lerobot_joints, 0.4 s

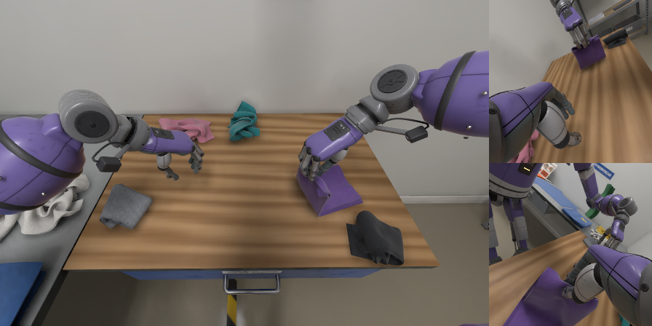R joints -53 126 62 97 138 -60 -86, 445 -167 929, -2 7 -100, -30 95 7, 4, tips 16 35 125, 21 53 127, 6 54 127, -13 47 122. L joints 64 53 -39 117 74 -71 -12, 458 146 922, 0 0 -100, -51 86 0, 35, tips 15 -22 124, 21 -72 125, 4 -71 126, -12 -72 122. Torso joints 425. Base. Head 0 50. Camera 166 0 1302, 64 0 -77, 0 -100 0
{"right_j1.pos": -52.6, "right_j2.pos": 126.1, "right_j3.pos": 61.7, "right_j4.pos": 97.0, "right_j5.pos": 138.3, "right_j6.pos": -59.7, "right_j7.pos": -86.5, "right_grip.pos": 4, "right_thumb_x.pos": 15.5, "right_thumb_y.pos": 34.5, "right_thumb_z.pos": 124.7, "right_index_x.pos": 21.0, "right_index_y.pos": 53.4, "right_index_z.pos": 126.5, "right_middle_x.pos": 6.5, "right_middle_y.pos": 53.5, "right_middle_z.pos": 127.3, "right_ring_x.pos": -12.7, "right_ring_y.pos": 47.3, "right_ring_z.pos": 121.6, "left_j1.pos": 64.5, "left_j2.pos": 52.7, "left_j3.pos": -38.6, "left_j4.pos": 117.4, "left_j5.pos": 74.2, "left_j6.pos": -71.2, "left_j7.pos": -12.4, "left_grip.pos": 36, "left_thumb_x.pos": 14.9, "left_thumb_y.pos": -21.7, "left_thumb_z.pos": 124.3, "left_index_x.pos": 21.3, "left_index_y.pos": -71.5, "left_index_z.pos": 125.4, "left_middle_x.pos": 4.2, "left_middle_y.pos": -71.3, "left_middle_z.pos": 125.7, "left_ring_x.pos": -12.3, "left_ring_y.pos": -71.6, "left_ring_z.pos": 122.0, "t1.pos": 425.1, "forward.pos": 0.0, "left.pos": 0.0, "turn_left.pos": 0.0, "pan.pos": -0.1, "tilt.pos": 49.9}

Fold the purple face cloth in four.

{"right_j1.pos": -54.0, "right_j2.pos": 125.3, "right_j3.pos": 62.1, "right_j4.pos": 94.1, "right_j5.pos": 139.7, "right_j6.pos": -61.9, "right_j7.pos": -89.7, "right_grip.pos": 0, "right_thumb_x.pos": 18.9, "right_thumb_y.pos": 64.3, "right_thumb_z.pos": 111.3, "right_index_x.pos": 19.3, "right_index_y.pos": 33.2, "right_index_z.pos": 117.4, "right_middle_x.pos": 5.2, "right_middle_y.pos": 40.4, "right_middle_z.pos": 120.7, "right_ring_x.pos": -12.5, "right_ring_y.pos": 47.1, "right_ring_z.pos": 121.6, "left_j1.pos": 64.5, "left_j2.pos": 52.7, "left_j3.pos": -38.6, "left_j4.pos": 117.4, "left_j5.pos": 74.1, "left_j6.pos": -71.2, "left_j7.pos": -12.4, "left_grip.pos": 36, "left_thumb_x.pos": 14.9, "left_thumb_y.pos": -21.8, "left_thumb_z.pos": 124.3, "left_index_x.pos": 21.2, "left_index_y.pos": -71.9, "left_index_z.pos": 125.6, "left_middle_x.pos": 4.2, "left_middle_y.pos": -71.4, "left_middle_z.pos": 125.7, "left_ring_x.pos": -12.3, "left_ring_y.pos": -71.6, "left_ring_z.pos": 122.0, "t1.pos": 425.1, "forward.pos": 0.0, "left.pos": 0.0, "turn_left.pos": 0.0, "pan.pos": -0.1, "tilt.pos": 49.8}
